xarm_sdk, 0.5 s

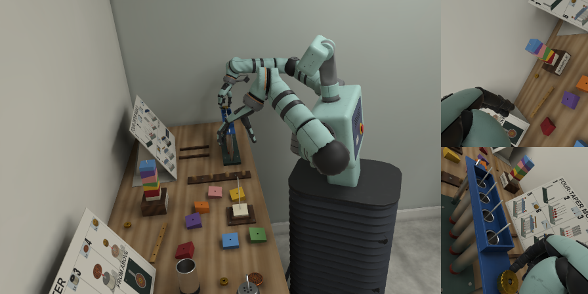R 585 -198 1052, 1 -1 -100, 38 93 -1, 21, tips 13 16 104, 13 62 105, 6 36 62. L 247 420 1223, -9 20 -98, -93 -37 1, 81, tips 13 10 103, 18 -89 104, 3 -90 105. Base. Camera -175 1335 1748, 41 -78 -47, -90 -42 -9
right.set_servo_cartesian([585.2, -198.4, 1051.6, -179.5, 0.6, 158.0])
right.set_gripper_position(217)
right.move_thumb(12.9, 16.1, 104.1)
right.move_index(12.7, 62.4, 105.3)
right.move_middle(5.6, 36.1, 61.7)
left.set_servo_cartesian([247.4, 419.6, 1222.5, 179.5, 12.4, -68.6])
left.set_gripper_position(850)
left.move_thumb(12.7, 10.3, 103.3)
left.move_index(17.8, -89.0, 104.3)
left.move_middle(3.4, -89.5, 105.2)
base.move(0.0, 0.0, 0.0)

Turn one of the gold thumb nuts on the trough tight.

right.set_servo_cartesian([585.7, -197.4, 1050.7, -180.1, 0.2, 186.0])
right.set_gripper_position(214)
right.move_thumb(12.7, 16.6, 104.1)
right.move_index(12.7, 63.0, 105.3)
right.move_middle(5.6, 36.4, 61.5)
left.set_servo_cartesian([247.5, 420.3, 1222.2, 179.4, 12.3, -68.6])
